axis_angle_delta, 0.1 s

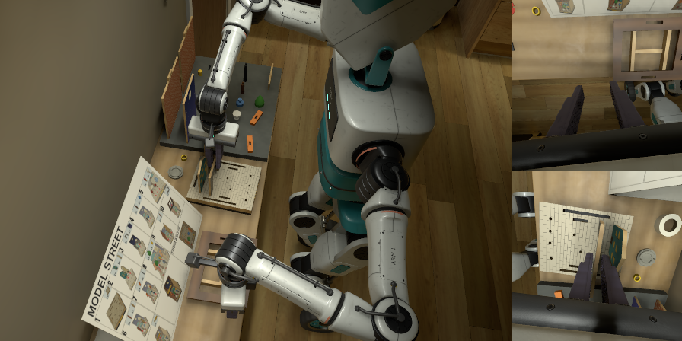R 435 7 99, 0 1 -100, 98 -18 0, 14. L 360 440 158, 0 0 -100, 0 -100 0, 45. Base. Camera 360 806 1207, -3 -57 -82, -100 -3 6

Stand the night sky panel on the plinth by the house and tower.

right position: 0.0 0.0 0.0
left position: 0.0 0.0 0.0
base: 0.0 0.0 0.0
